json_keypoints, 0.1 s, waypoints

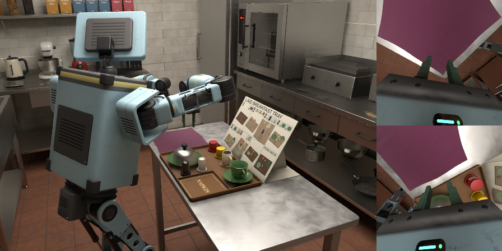R 444 -126 136, 4 4 -100, 67 -74 -1, 38. L 477 76 109, -1 -1 -100, -99 13 1, 38. Base. Camera -782 -1126 742, 72 59 -36, 63 -78 -3
{"right": {"points": [439.4, -130.9, 255.4, 424.5, -104.6, 135.7, 463.1, -147.6, 135.4]}, "left": {"points": [477.5, 76.2, 228.6, 448.0, 79.2, 108.8, 505.2, 71.8, 108.4]}, "base": [0.0, 0.0, 0.000]}

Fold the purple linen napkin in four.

{"right": {"points": [440.5, -124.4, 250.6, 424.0, -99.7, 130.7, 464.4, -141.0, 130.6]}, "left": {"points": [484.2, 76.6, 227.6, 454.8, 80.6, 107.8, 511.7, 71.2, 107.4]}, "base": [0.0, -0.3, 0.000]}
